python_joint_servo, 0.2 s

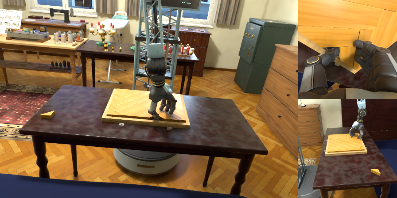R joints 9 79 11 93 -4 20 -140, 631 48 48, -20 19 -96, -71 65 27, 53, tips 0 -37 175, 30 28 176, 0 39 178, -30 38 178. Torso joints 829. Camera 1653 -26 612, -90 0 -43, -4 100 8
arm.servo_j([0.164, 1.381, 0.193, 1.619, -0.066, 0.357, -2.443])
arm.gripper.move(0.053)
arm.move_thumb(0.000, -0.037, 0.175)
arm.move_index(0.030, 0.028, 0.176)
arm.move_middle(0.000, 0.039, 0.178)
arm.move_ring(-0.030, 0.038, 0.178)
torso.move(0.829)

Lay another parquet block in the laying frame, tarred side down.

arm.servo_j([0.164, 1.379, 0.193, 1.620, -0.066, 0.356, -2.443])
arm.gripper.move(0.059)
arm.move_thumb(0.000, -0.041, 0.175)
arm.move_index(0.030, 0.035, 0.177)
arm.move_middle(0.000, 0.041, 0.178)
arm.move_ring(-0.030, 0.040, 0.178)
